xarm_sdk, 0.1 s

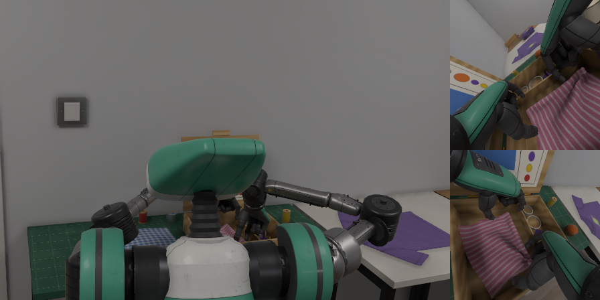R 537 -200 824, -5 28 -96, 75 -62 -22, 47, tips 15 5 124, 15 89 125, 6 43 74, -10 41 63, -22 39 59. L 671 -181 826, 7 -20 -98, -18 96 -21, 47, tips 15 -5 125, 15 -89 125, 6 -44 74, -10 -41 64, -21 -40 58. Base. Camera -799 210 1502, 93 -24 -28, -22 -97 8
right.set_servo_cartesian([537.5, -200.4, 824.1, -166.9, -10.4, 48.0])
right.set_gripper_position(414)
right.move_thumb(14.9, 4.7, 124.4)
right.move_index(14.8, 89.4, 125.1)
right.move_middle(6.4, 43.5, 73.6)
right.move_ring(-10.4, 41.5, 62.9)
right.move_little(-21.6, 38.6, 58.9)
left.set_servo_cartesian([670.7, -181.2, 826.2, -167.8, 1.6, -169.3])
left.set_gripper_position(413)
left.move_thumb(14.6, -4.7, 124.6)
left.move_index(14.9, -89.2, 125.3)
left.move_middle(6.5, -43.6, 73.7)
left.move_ring(-10.3, -41.2, 63.5)
left.move_little(-21.4, -39.6, 58.3)
base.move(0.0, 0.0, 0.0)

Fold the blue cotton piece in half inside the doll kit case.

right.set_servo_cartesian([535.1, -194.7, 850.6, -166.6, -10.0, 47.9])
right.set_gripper_position(425)
right.move_thumb(14.8, 4.1, 124.3)
right.move_index(14.8, 90.4, 124.7)
right.move_middle(6.4, 43.6, 73.7)
right.move_ring(-10.4, 41.4, 63.9)
right.move_little(-21.2, 38.7, 59.3)
left.set_servo_cartesian([669.6, -175.5, 851.7, -167.7, 2.1, -169.3])
left.set_gripper_position(425)
left.move_thumb(14.7, -3.7, 124.5)
left.move_index(15.1, -90.6, 125.5)
left.move_middle(6.5, -43.7, 73.2)
left.move_ring(-10.3, -41.1, 64.9)
left.move_little(-20.9, -39.7, 58.4)
base.move(0.1, 0.0, 0.0)
